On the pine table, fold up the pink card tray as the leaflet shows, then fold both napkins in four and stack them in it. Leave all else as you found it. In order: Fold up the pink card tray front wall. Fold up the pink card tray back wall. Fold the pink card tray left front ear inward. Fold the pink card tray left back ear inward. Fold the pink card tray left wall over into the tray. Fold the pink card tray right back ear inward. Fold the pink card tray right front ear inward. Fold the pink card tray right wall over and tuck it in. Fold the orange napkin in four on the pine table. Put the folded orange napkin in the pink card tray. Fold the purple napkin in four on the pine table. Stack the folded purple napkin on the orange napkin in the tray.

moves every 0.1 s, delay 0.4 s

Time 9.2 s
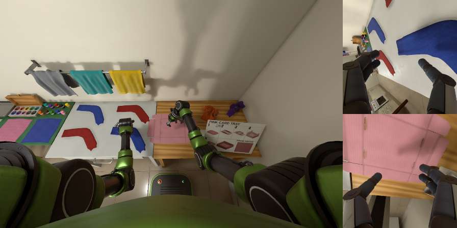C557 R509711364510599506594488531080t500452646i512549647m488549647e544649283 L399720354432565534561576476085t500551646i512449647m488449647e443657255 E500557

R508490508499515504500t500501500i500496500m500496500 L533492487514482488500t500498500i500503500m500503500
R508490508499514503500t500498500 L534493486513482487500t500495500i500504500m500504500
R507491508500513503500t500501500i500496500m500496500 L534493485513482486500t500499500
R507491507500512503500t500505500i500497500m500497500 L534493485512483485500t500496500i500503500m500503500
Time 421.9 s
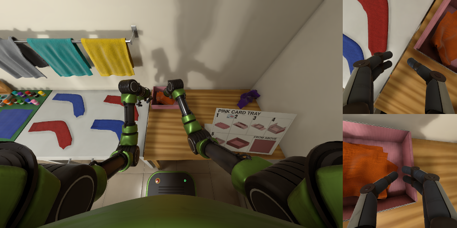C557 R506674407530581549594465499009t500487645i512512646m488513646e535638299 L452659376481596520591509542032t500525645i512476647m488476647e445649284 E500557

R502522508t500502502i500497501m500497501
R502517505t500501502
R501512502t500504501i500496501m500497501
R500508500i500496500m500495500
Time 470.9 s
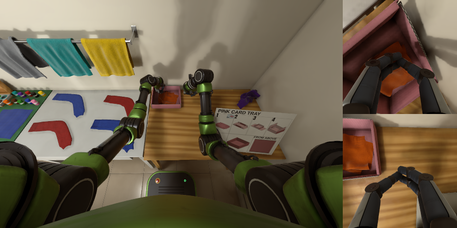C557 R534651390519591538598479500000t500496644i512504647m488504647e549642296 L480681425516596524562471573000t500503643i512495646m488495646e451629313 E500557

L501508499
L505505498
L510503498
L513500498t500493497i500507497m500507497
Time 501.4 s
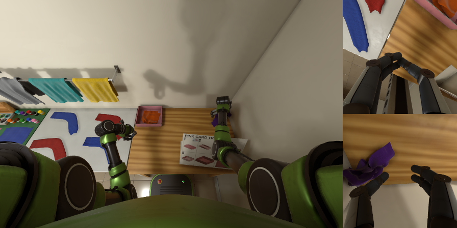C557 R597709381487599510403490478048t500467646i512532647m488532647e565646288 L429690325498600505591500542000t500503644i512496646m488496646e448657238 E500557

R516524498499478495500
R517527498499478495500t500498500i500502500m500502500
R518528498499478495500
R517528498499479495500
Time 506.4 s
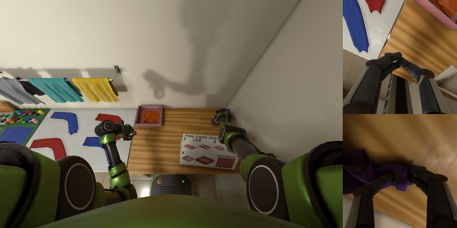C557 R609741384501600501433501426028t500478644i512523646m488523645e574634304 L429690325498600505591500542000t500503644i512496646m488496646e448657239 E500557

Rt500514495i500488497m500488497 Lt500500499
Rt500510497 Lt500500499
Rt500505499i500495499m500494499 Lt500501500
Ri500494499m500494499 Lt500500501
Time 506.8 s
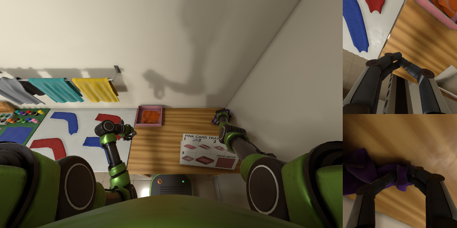C557 R609742384500600501433501426012t500487642i512516644m488516644e574634304 L429691325498600505591500542000t500503644i512496646m488496646e448657238 E500557

hold
R499502496t500510497i500490497m500489497 Lt500499500
Rt500511496i500489496m500488496
Rt500512496
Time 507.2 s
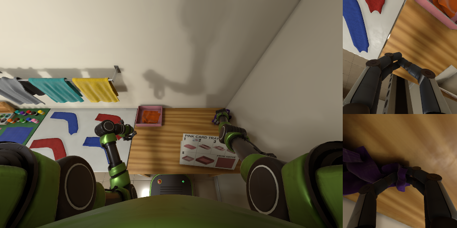C557 R609741384500600500433500426007t500490641i512513645m488514645e574634305 L429690325498600505591500542000t500504644i512496646m488496646e448657239 E500557

Rt500512495i500488495m500487495
hold
Rt500512495
hold
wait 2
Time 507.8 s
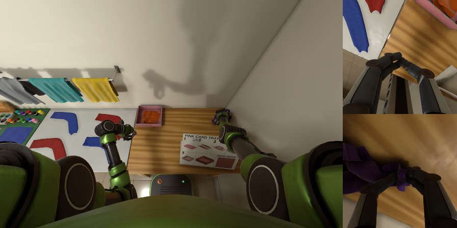C557 R609741384500600500433500426005t500491641i512513645m488514645e575634305 L429691325498600505591500542000t500504644i512496646m488496646e448657239 E500557

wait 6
R499495496
R498487496500501501500
R497479496i500488496
R495472497501502501500i500488496m500487495
R494468497501502501500t500511495
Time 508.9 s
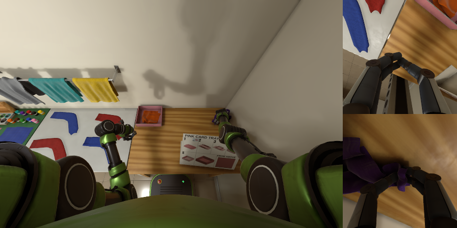C557 R609741384500600500432500426005t500492641i512513645m488514645e574635304 L429691325498600505591500542000t500504644i512496646m488496646e448657239 E500557

R492465497501502501500t500512495
R490463497501503501500m500488495
R488462497502504502500t500513494
R486461497502506502500i500489496
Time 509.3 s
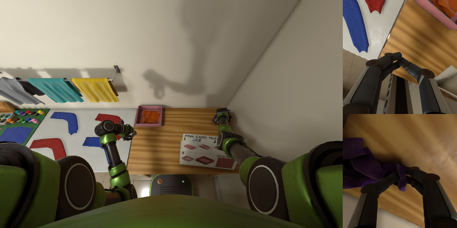C557 R607735383499600501431500427001t500492642i512510644m488512645e570642294 L429690325498600505591500542000t500504644i512496646m488496646e447657238 E500557

R484460497503506503500m500487496
R481458497503507503500i500488495
R478458496503507503500m500487495
R475457496503507503500
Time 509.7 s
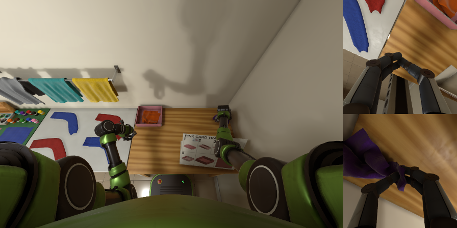C557 R605725382499600502429500429001t500493642i512510645m488511645e568646289 L429690325498600505591500542000t500504644i512496646m488496646e448657238 E500557

R474458496503507503500t500514493i500488495
R472458496504507504500
R471459496506508504500
R469459496507509504500
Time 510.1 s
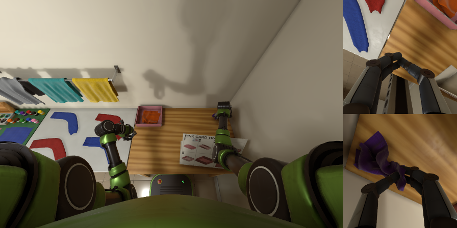C557 R598711382495600506424501435001t500492642i512510645m488511645e564649283 L429690325498600505591500542000t500504644i512496646m488496646e447657238 E500557

R467460495507509504500
R465461496507509505500
R463462496507509505500
R462463496507509505500
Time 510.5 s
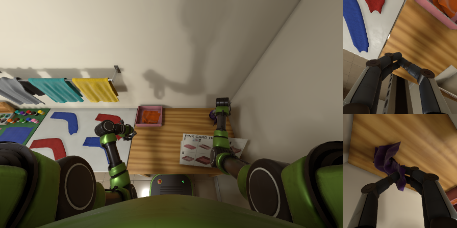C557 R590698381492599512419501442001t500492642i512510645m488511645e561651279 L429690325498600505591500542000t500504644i512496646m488496646e448657238 E500557

R462464496507509505500
R462465495506508504500
R462467495506507504500
R462468495506507503500
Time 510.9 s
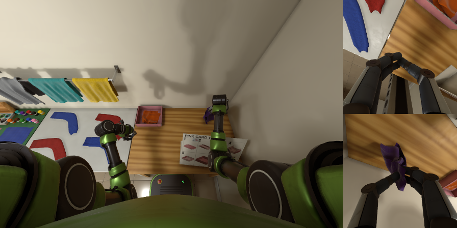C557 R580687380490598520414501449001t500492642i512510645m488511645e559652277 L429690325498600505591500542000t500504644i512496646m488496646e448657238 E500557

R463470496507506503500
R463471496507506503500
R464473496507506503500
R465474496506506503500
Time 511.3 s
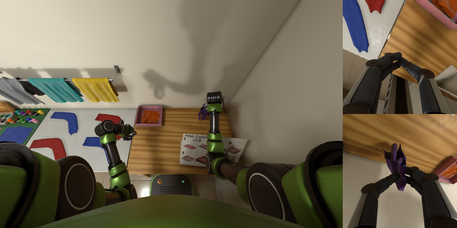C557 R566675379488595529409501459001t500492642i512510645m488511645e555653275 L429691325498600505591500542000t500504644i512496646m488496646e448657238 E500557

R466475496506505503500
R467477496505505502500 Lm500501499
R468479496505504502500
R470481496505504502500
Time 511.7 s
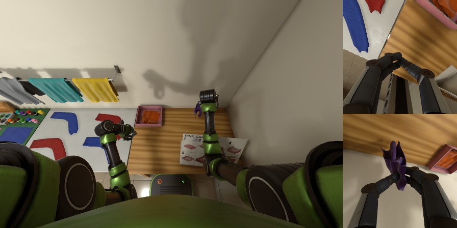C557 R555666378487592537406501465001t500493642i512510645m488511645e552653274 L429691325498600505591500542000t500504644i512496646m488496646e448657238 E500557

R472482496505504502500
R475485496504504502500
R478486497504503502500
R485491497
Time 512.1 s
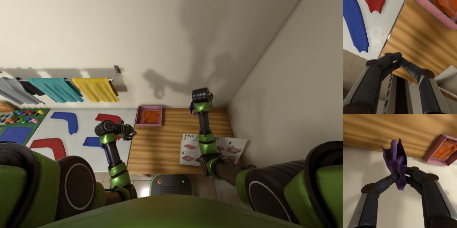C557 R544659378487589543405501470001t500493642i512510645m488511645e549652275 L429691325498600505591500542000t500504644i512496646m488496646e448657238 E500557

R492494498 Lm500502500
hold
Lt500499500
hold
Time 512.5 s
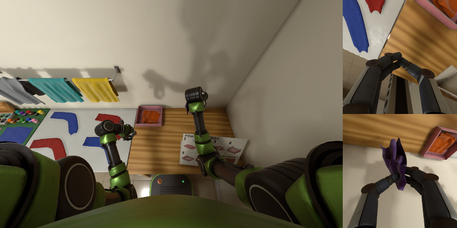C557 R536654377487587548403500474001t500493642i512510645m488511645e546652276 L429691325498600505591500542000t500504644i512496646m488495646e448657238 E500557

hold
hold
hold
hold
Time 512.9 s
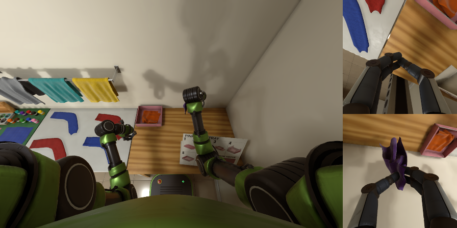C557 R535653377487587548403500474001t500493642i512510645m488511645e546652276 L429691325498600505591500542000t500504644i512496646m488496646e448657238 E500557

hold
hold
hold
hold
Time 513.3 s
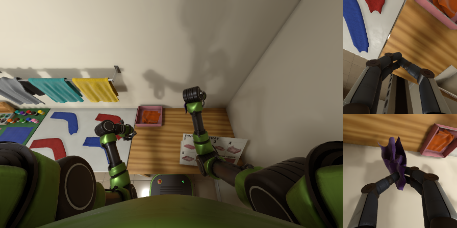C557 R535653377487587548403500474001t500493642i512510645m488511645e546652276 L429691325498600505591500542000t500503644i512496646m488496647e448657238 E500557

hold
hold
hold
R500497499 L501497499
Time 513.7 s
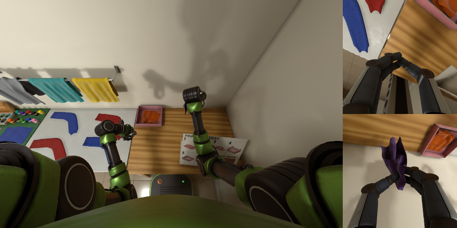C557 R535653377487587548403500474001t500493642i512510645m488511645e546652276 L429691325498600505591500542000t500503644i512496646m488496647e448657238 E500557

R500491499e499491501 L501490499e500491501
R500482499e499482501 L500482499e500482501
R501474499e500474500 L500475499e500474501
R501473499e500472500 L500474499e500472500
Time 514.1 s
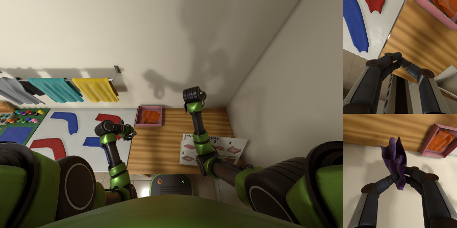C557 R535653377487587548403500474001t500493642i512510645m488511645e546652276 L429691325498600505591500542000t500503644i512496646m488496647e448657238 E500557

R501478498e500477500 L501478498e500477500
hold
hold
hold
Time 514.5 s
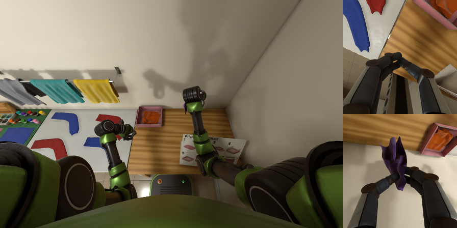C557 R535653377487587548403500474001t500493642i512510645m488511645e546651276 L429690325498600505591500542000t500503644i512496646m488496647e448656238 E500557

L500499500
Li500502499
hold
hold
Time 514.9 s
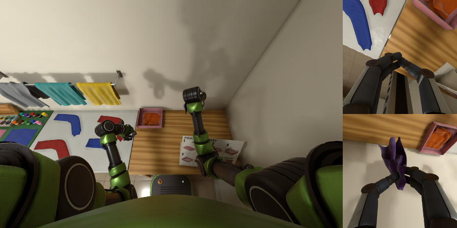C557 R535653377487587548403500474001t500493642i512510645m488511645e546652276 L429691325498600505591500542000t500503644i512496646m488496647e448657238 E500557

hold
Lm500501499 B496503500
B486512500
B473522500
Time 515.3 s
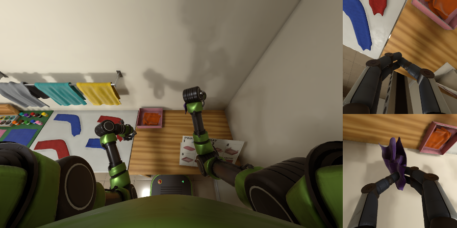C557 R535653377487587548403500474001t500493642i512510645m488511645e546652276 L429691325498600505591500542000t500503644i512496646m488496647e448657238 E500557

B464529500
R493495492501501499500 B462531501
B466527501
B477518500
